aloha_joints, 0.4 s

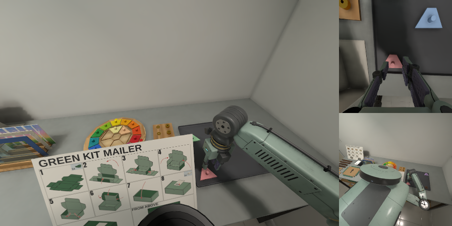R joints 94 92 -72 140 105 -100 -153, 500 -125 870, 1 0 -100, 34 -94 0, 34. Torso joints 603. Base. Camera 240 11 1343, 76 10 -64, 12 -99 0
[1.640, 1.603, -1.259, 2.437, 1.826, -1.744, -2.667, 0.29, 0.603, 0.000, 0.000, 0.000]

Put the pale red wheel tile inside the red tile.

[1.674, 1.595, -1.277, 2.479, 1.818, -1.730, -2.663, 0.29, 0.603, 0.000, 0.000, 0.000]
